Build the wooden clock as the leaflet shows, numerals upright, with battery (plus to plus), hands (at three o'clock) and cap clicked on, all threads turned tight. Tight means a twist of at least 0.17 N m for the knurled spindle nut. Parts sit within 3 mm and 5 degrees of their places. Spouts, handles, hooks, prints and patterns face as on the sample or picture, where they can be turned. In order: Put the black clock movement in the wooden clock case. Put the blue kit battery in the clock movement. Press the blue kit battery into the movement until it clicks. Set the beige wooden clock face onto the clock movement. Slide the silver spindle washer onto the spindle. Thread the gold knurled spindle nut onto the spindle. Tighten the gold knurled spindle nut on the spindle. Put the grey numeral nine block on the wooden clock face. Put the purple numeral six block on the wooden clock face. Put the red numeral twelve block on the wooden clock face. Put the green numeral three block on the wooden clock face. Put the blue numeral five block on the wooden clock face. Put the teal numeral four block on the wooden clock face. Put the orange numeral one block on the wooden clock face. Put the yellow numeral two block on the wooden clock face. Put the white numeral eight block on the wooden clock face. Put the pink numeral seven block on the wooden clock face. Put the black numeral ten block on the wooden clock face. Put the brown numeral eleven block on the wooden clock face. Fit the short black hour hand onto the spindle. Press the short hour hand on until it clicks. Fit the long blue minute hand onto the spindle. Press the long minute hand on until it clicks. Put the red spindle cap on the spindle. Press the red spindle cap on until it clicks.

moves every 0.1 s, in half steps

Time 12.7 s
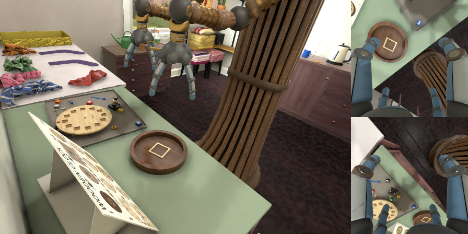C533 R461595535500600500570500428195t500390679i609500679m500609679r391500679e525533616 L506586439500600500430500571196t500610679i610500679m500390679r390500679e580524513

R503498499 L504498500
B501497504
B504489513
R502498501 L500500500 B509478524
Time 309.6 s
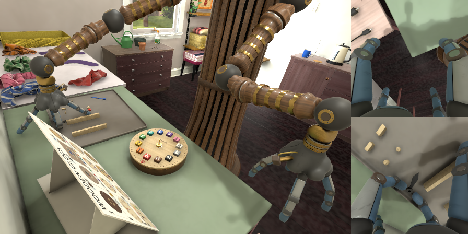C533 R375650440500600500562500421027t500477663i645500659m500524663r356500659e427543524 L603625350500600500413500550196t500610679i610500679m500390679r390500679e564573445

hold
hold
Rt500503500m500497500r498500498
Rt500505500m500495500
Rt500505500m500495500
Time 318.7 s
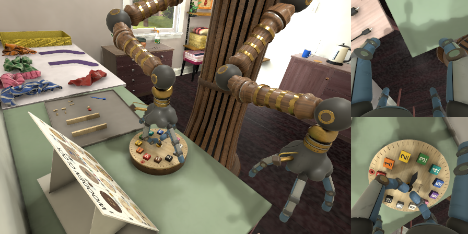C533 R497635406500600500578500562007t500486661i641500661m500513660r357500661e442539491 L603626349500600500413500550196t500610679i610500679m500390679r390500679e564573445

Rt500501500i501500499m500499500r499500499
Rt500500502i505500496m500502503r496500497
Rt500501500i501500499m500499500r499500499
R502502501t500503498i495500504m500496497r504500504
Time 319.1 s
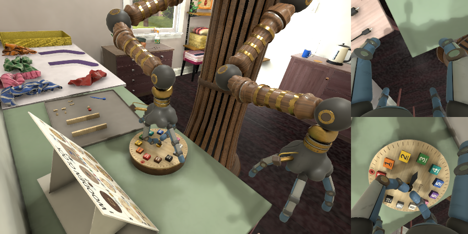C533 R497635406500600500578500562008t500485662i645500659m500514662r356500659e442539491 L603626349500600500413500550196t500610679i610500679m500390679r390500679e564573445

R503506500t500500501i501500499m500501500r499500499
R503508500t500499501
R502508501r496500497
R500504503500496500500i501500499
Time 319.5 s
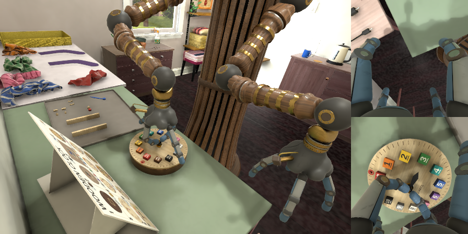C533 R497637406500600500578500562007t500487661i646500658m500514661r353500657e442540491 L603625350500600500413500550196t500610679i610500679m500390679r390500679e564573445

R500504503500492500500t500498502m501501502
hold
Rt500498503m501502503
Rt500497503
hold
Rt500497504m501503504
R500510503
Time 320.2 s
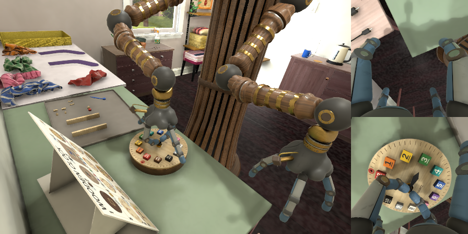C533 R497637406500600500576500565007t500487662i646500658m499513662r355500658e442540491 L603626350500600500413500550196t500610679i610500679m500390679r390500679e564573445

R500514503t500496504m502503504
R500520503m502504504
R500526503
R500530503t500496505m502504505
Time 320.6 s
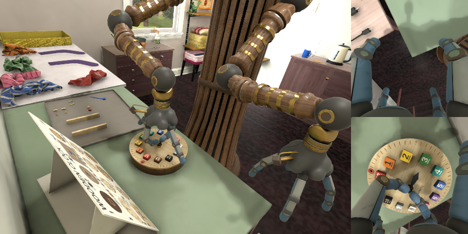C533 R497637406500600500576500565007t500487660i646500658m500513660r355500658e442540491 L603625350500600500413500550196t500610679i610500679m500390679r390500679e564573445

R500532503t500496504m501504504e509510495
Rt500497503i498500502m500502503r501500500
Rt500498503i497500503m500502503
Rm500502504
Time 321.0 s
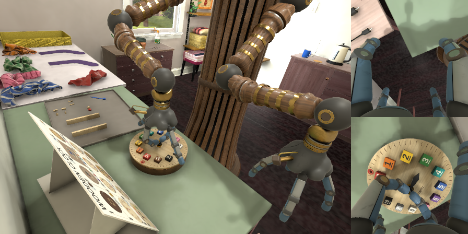C533 R497638406500600499576500565006t500487658i644500659m500513658r360500663e443540491 L603626350500600500413500550196t500610679i610500679m500390679r390500679e564573444

Rr498500498
Ri499500500r495500496
R502520504t500495505i501500499m500504505
R502510504t500492505i503500497m500508505
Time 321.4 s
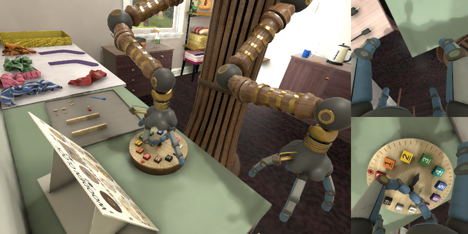C533 R497638406500600500576500565005t500487658i643500660m500513658r357500660e443540491 L603626350500600500413500550196t500610679i610500679m500390679r390500679e564573444

R502488504t500489505m500510505r496500496
R501464506t500489506i502500498m500512506
R495452509500508500500t500493503
R491456518500520500500t500498501m500503501r496500496
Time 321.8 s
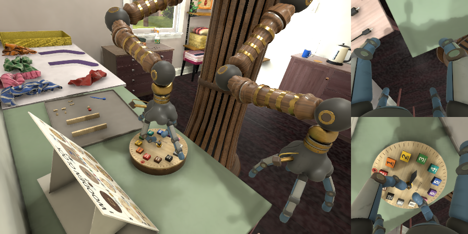C533 R496631407500600500579500561028t500476663i646500658m500524663r358500661e440538492 L603626349500600500413500550196t500610679i610500679m500390679r390500679e564573444

R477474533500540500500r497500497e479498530
R463490545500560500500m500499500e474510546
R454498556500576500500
R449500562502586501500r497500497
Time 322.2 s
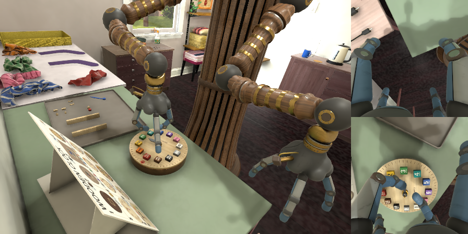C533 R487628418500600499599500515028t500476663i646500657m500523663r359500662e434540503 L603625349500600500413500550196t500610679i610500679m500390679r390500679e564573445

R448500563503588500500
R450500565501588498500r497500497
R448500563500590500500r497500497e489536583
R448500563502590501500r497500497
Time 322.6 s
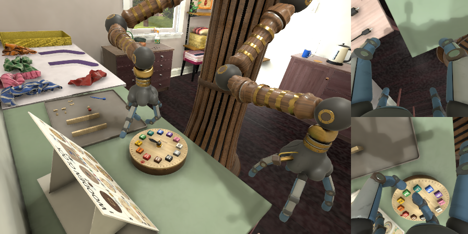C533 R475628432500600499585499448027t500476663i646500657m500523663r361500663e430549524 L603625350500600500413500550196t500610679i610500679m500390679r390500679e564573445

R448500563502588501500r497500497
R448498563502588501500r497500497
R450498565503590500500
R451500563503590500500r495500496e519538576
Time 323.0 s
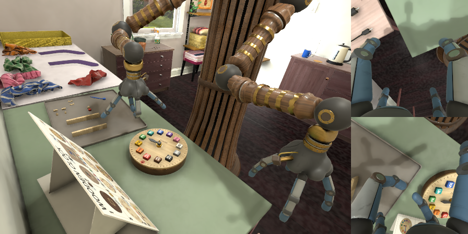C533 R463628446501600499531499405027t500476663i646500657m500523663r363500665e432559544 L603625350500600500413500550196t500610679i610500679m500390679r390500679e564573444

R449500562502588501500r494500495e523536571
R448500563502588501500e531540570
R451500563502590501500r495500496e537542567
R449500562502590501500r495500496
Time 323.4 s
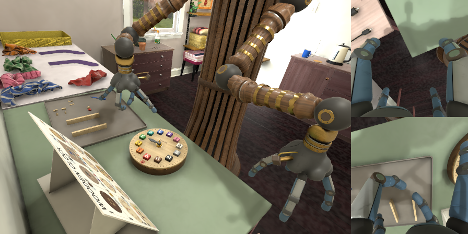C533 R451629460500600499462500407027t500476663i646500657m500523663r358500661e439568562 L603625350500600500413500550196t500610679i610500679m500390679r390500679e564573444

R448498563502588501500r495500496e529522558
R448498563502588501500r497500497e517506556
R448498563502588501500e505492555
R451500563501588498500e497480556
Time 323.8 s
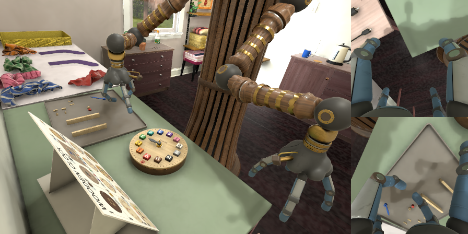C533 R439629474500600500412500453027t500476663i646500657m500523663r355500658e445571576 L603625350500600500413500550196t500610679i610500679m500390679r390500679e564573444

R451498563501590498500e498480554
R450498565502590501500e501482551
R448498563502588501500e498474552
R449500562500588500500e506482548
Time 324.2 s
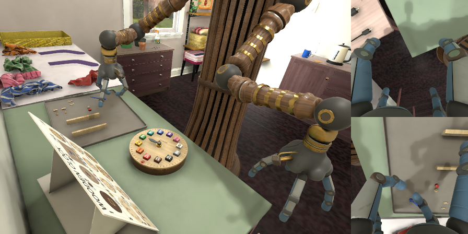C533 R427629489500600500402500521027t500476663i646500657m500523663r354500658e445566590 L603625350500600500413500550196t500610679i610500679m500390679r390500679e564573444

R448508563500590500500e513488545
R451518563500590500500e523502538
R451530563502588501500e523502536
R450542560502584501500e530514526
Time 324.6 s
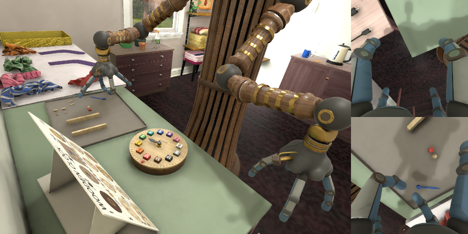C533 R415634503500600500439500579027t500476663i646500657m500523663r354500658e450565600 L603625350500600500413500550196t500610679i610500679m500390679r390500679e564573444

R457540552500574500500e540530514
R467536543500560500500e539534505
R481522528502538501500e523522500
R493510512500518503500
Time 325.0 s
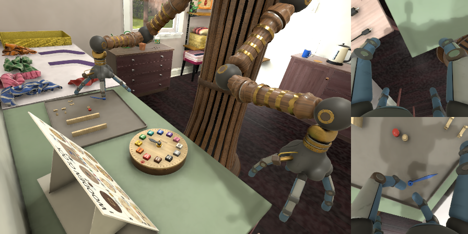C533 R409641511501600500475500597027t500476663i646500657m500523663r354500658e458571602 L603625350500600500413500550196t500610679i610500679m500390679r390500679e564573444

R499502504
hold
hold
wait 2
R503496500
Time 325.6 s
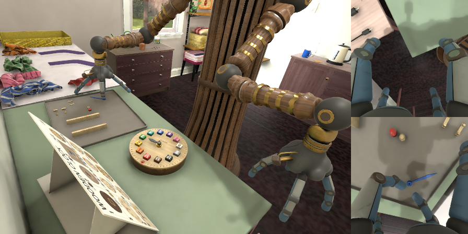C533 R408642511500600500475500597027t500476663i646500657m500523663r354500658e459572603 L603625350500600500413500550196t500610679i610500679m500390679r390500679e564573444

hold
hold
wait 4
R503504500
R502510501
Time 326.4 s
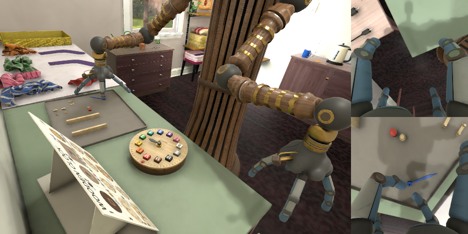C533 R408643511500600500475500597027t500476663i646500657m500523663r354500658e459572602 L603625350500600500413500550196t500610679i610500679m500390679r390500679e564573444

R502518501500498500500
R502524501
R503524500
R503522500
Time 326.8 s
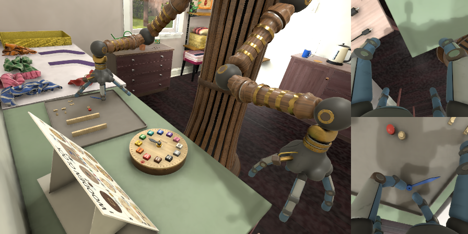C533 R408648511500600500474500597027t500476663i646500657m500523663r354500658e460574601 L603625350500600500413500550196t500610679i610500679m500390679r390500679e564573444

R502518501
R502510501
hold
R504500501
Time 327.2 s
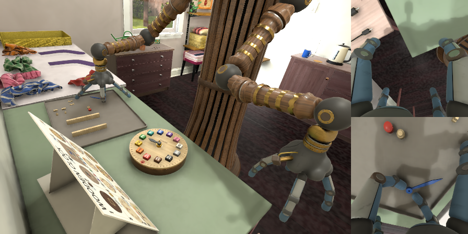C533 R408650511500600500474500597027t500476663i646500657m500523663r354500658e461575601 L603625350500600500413500550196t500610679i610500679m500390679r390500679e564573444

Re492494497
R502498501
Rt500501500
Rt500503500m500497500
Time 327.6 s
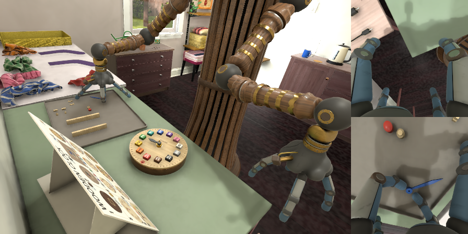C533 R408651511500600500474500597027t500476663i646500657m500523663r354500658e461574601 L603625350500600500413500550196t500610679i610500679m500390679r390500679e564573444

Rt500506500m500495500
Rm500495500
Rt500506500m500494500
Rt500506500m500494500
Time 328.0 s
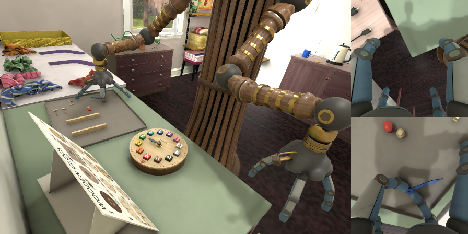C533 R408650511500600500474500597014t500483663i646500657m500517663r354500658e461574601 L603625350500600500413500550196t500610679i610500679m500390679r390500679e564573444

Rt500506500m500494500
Rt500502498m500497498
Rt500504496i496500504m500493494r504500504
Rt500506493i492500506m500489490r507500506
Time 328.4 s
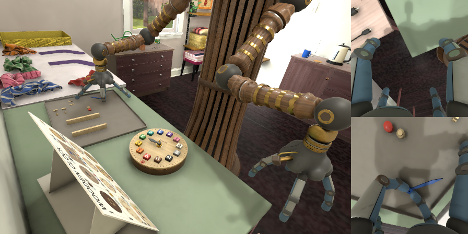C533 R408650511500600500474500597010t500485663i645500659m500515663r355500659e461574601 L603625350500600500413500550196t500610679i610500679m500390679r390500679e564573444

Rt500507494m500488491r508500506
Rt500508495i492500506r508500506
Ri492500506r508500506
Rt500507495i492500505r508500505
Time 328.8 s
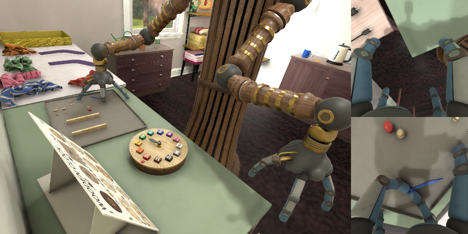C533 R408650511500600500474500597009t500486663i636500665m500515663r366500667e461574601 L603625350500600500413500550196t500610679i610500679m500390679r390500679e564573444

Ri492500505r508500505
Ri492500505r508500505
Ri492500505r508500505
R503496500
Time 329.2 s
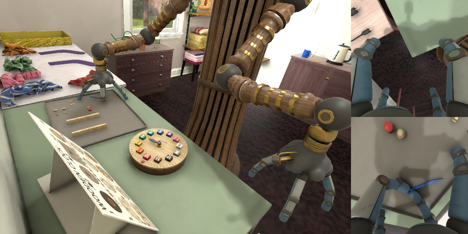C533 R408650511500600500474500597009t500486663i633500667m500515663r372500671e461574601 L603625350500600500413500550196t500610679i610500679m500390679r390500679e564573444

R503494500i492500505r508500505
R504486498i492500505r508500504
R509474495501498498500i492500505
R522462479501492498500i492500505r504500502
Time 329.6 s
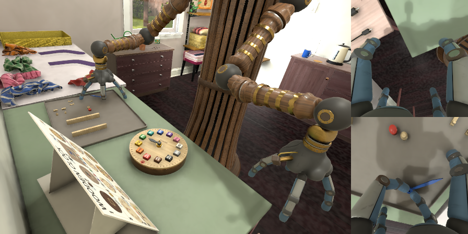C533 R409646510500600500473500596009t500486663i624500673m500515663r381500676e460573601 L603625350500600500413500550196t500610679i610500679m500390679r390500679e564573444

R538456458500486500500i492500504r504500502
R560454433500478500500i492500504e470494467
R576454412500472500500e461494449
R583454403500468500500e459498435
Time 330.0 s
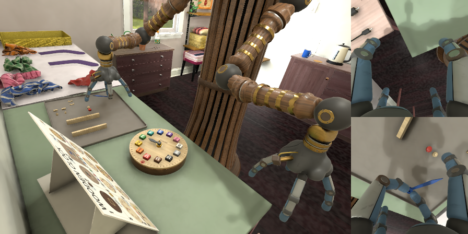C533 R423636493500600500456500590009t500486663i616500677m500515663r384500677e454572595 L603625350500600500413500550196t500610679i610500679m500390679r390500679e564573444

R587454401500468500500e459498422
R590456400500468500500e459498412
R587458401500466500500e463496405
R587468401498466499500e469496397
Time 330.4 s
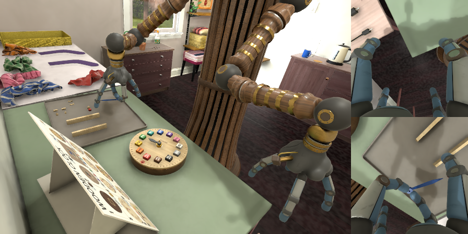C533 R442627470500600501434499575009t500486663i615500677m500515663r384500677e445572576 L603625350500600500413500550196t500610679i610500679m500390679r390500679e564573444

R587478401498468499500e475496392
R589488399498468499500e482496387
R589494399498466499500e489494385
R589498402498466499500e495490382
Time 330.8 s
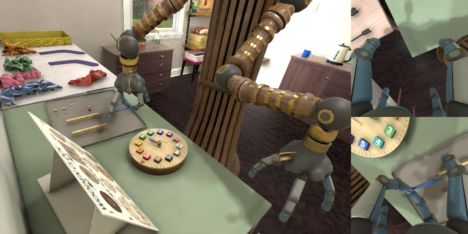C533 R462625448500600501417500556009t500486663i615500677m500515663r384500677e441570551 L603625350500600500413500550196t500610679i610500679m500390679r390500679e564573445

R587500401497468500500e504488381
R589504399497468500500e512486380
R587508401497468500500e519482381
R585514401497468500500e525480383
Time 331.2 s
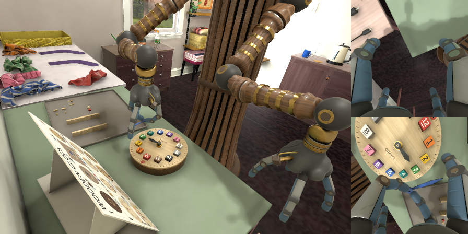C533 R481626425500600501406499533009t500486663i615500677m500515663r384500677e443567524 L603625350500600500413500550196t500610679i610500679m500390679r390500679e564573445

R583520403497468500500e533482389
R572520417497472498500e537484404
R556514435497478498500e531484428
R534508460496486499500
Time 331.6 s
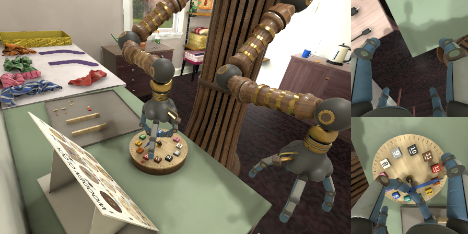C533 R496630408500600502401500514009t500486663i615500677m500515663r384500677e451562502 L603626349500600500413500550196t500610679i610500679m500390679r390500679e564573445

R515504481497494500500
R502502494497498500500
hold
hold
